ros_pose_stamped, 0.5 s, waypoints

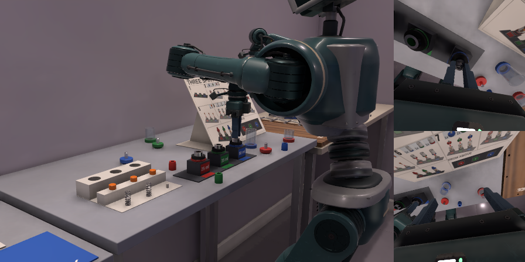R 419 -317 217, 0 0 -100, -1 -100 0, 110. L 360 -79 88, 0 0 -100, 26 -97 0, 19. Base. Camera -346 1084 406, 59 -78 -22, -80 -60 0
right_pose: {position: {x: 0.4189, y: -0.3173, z: 0.2171}, orientation: {x: 1.000, y: -0.004, z: 0.001, w: 0.001}}
right_gripper: {position: 0.1100}
left_pose: {position: {x: 0.3599, y: -0.0793, z: 0.0885}, orientation: {x: -0.992, y: -0.129, z: 0.000, w: 0.002}}
left_gripper: {position: 0.0188}
base: {forward: 0.0000, left: 0.0000, turn_left: 0.000}

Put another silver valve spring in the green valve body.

right_pose: {position: {x: 0.4189, y: -0.3174, z: 0.2170}, orientation: {x: 1.000, y: 0.000, z: 0.001, w: 0.000}}
left_pose: {position: {x: 0.3599, y: -0.0792, z: 0.0955}, orientation: {x: -0.992, y: -0.128, z: -0.001, w: -0.002}}
left_gripper: {position: 0.0267}
base: {forward: 0.0002, left: 0.0001, turn_left: 0.000}
